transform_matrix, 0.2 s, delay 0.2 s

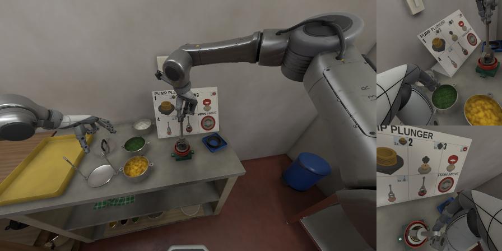R 598 21 259, -26 23 -94, 72 -60 -35, 0, tips 16 38 134, 21 58 135, 7 47 76, -11 43 68. L 505 354 223, -9 -23 -97, -93 36 0, 102, tips 9 8 133, 25 -110 136, 7 -111 135, -11 -43 71. Base. Camera 140 1 604, 76 -2 -65, -2 -100 0
right matrix: 0.643 0.719 -0.261 0.598 0.765 -0.601 0.229 0.021 0.008 -0.348 -0.938 0.259; gripper: 0.000; thumb: 0.016 0.038 0.134; index: 0.021 0.058 0.135; middle: 0.007 0.047 0.076; ring: -0.011 0.043 0.068
left matrix: -0.351 -0.932 -0.088 0.505 -0.904 0.361 -0.227 0.354 0.244 0.000 -0.970 0.223; gripper: 0.102; thumb: 0.009 0.008 0.133; index: 0.025 -0.110 0.136; middle: 0.007 -0.111 0.135; ring: -0.011 -0.043 0.071
base: 0.000 0.000 0.000

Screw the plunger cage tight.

right matrix: 0.999 -0.030 0.010 0.595 -0.032 -0.938 0.346 0.021 -0.001 -0.346 -0.938 0.259; thumb: 0.021 0.068 0.120; index: 0.024 0.031 0.120; middle: 0.007 0.047 0.071; ring: -0.011 0.044 0.063
left matrix: -0.351 -0.932 -0.087 0.505 -0.904 0.361 -0.228 0.354 0.244 -0.001 -0.970 0.223; gripper: 0.103; thumb: 0.009 0.008 0.134
